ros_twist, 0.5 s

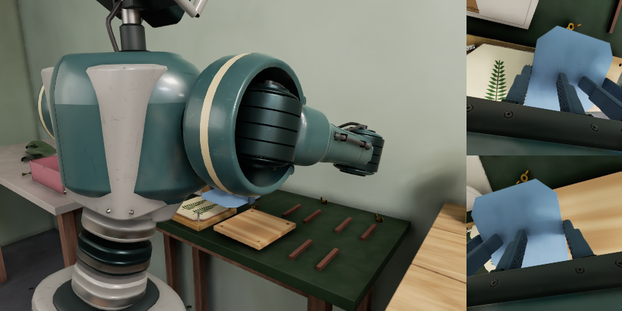R 413 88 87, 23 18 -96, -7 -98 -20, 54. L 420 190 89, 22 -28 -94, -6 -96 27, 39. Base. Camera -298 -471 434, 74 62 -25, 64 -77 -2

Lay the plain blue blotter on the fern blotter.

right_twist: {linear: {x: -0.066, y: 0.159, z: -0.014}, angular: {x: 0.00, y: 0.00, z: 0.02}}
right_gripper: {position: 0.053}
left_twist: {linear: {x: -0.068, y: 0.158, z: -0.013}, angular: {x: -0.01, y: 0.00, z: 0.03}}
left_gripper: {position: 0.038}
cmd_vel: {linear: {x: 0.000, y: 0.000}, angular: {z: 0.000}}
